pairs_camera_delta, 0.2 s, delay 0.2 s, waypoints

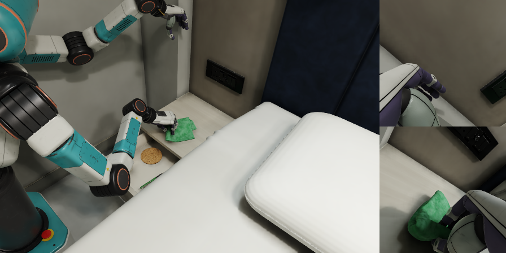R -89 10 1280, 17 65 74, 91 -40 14, 5, tips 14 36 122, 20 57 121, 3 56 123, -13 49 120, -28 51 106. L -43 -382 1165, 14 58 80, -67 65 -35, 60, tips 15 -10 122, 21 -85 123, 4 -85 123, -12 -86 120, -27 -87 105. Camera 1035, 4 -73 -69

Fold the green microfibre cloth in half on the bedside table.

R: position x=+20 y=-40 z=-25 rotation rx=+0.1 ry=+0.0 rz=+0.0 grip=-5 thumb thumb_x=+2 thumb_y=+14 thumb_z=-5 index index_x=+0 index_y=-7 index_z=-2 middle middle_x=+1 middle_y=-5 middle_z=-2 ring ring_x=+0 ring_y=-1 ring_z=+0 little little_x=+0 little_y=+0 little_z=+0 | L: position x=+0 y=+0 z=+0 grip=-1 thumb thumb_x=+0 thumb_y=+1 thumb_z=+0 index index_x=+0 index_y=+1 index_z=+0 middle middle_x=+0 middle_y=+0 middle_z=+0 ring ring_x=+0 ring_y=+0 ring_z=+0 little little_x=+0 little_y=+0 little_z=+0
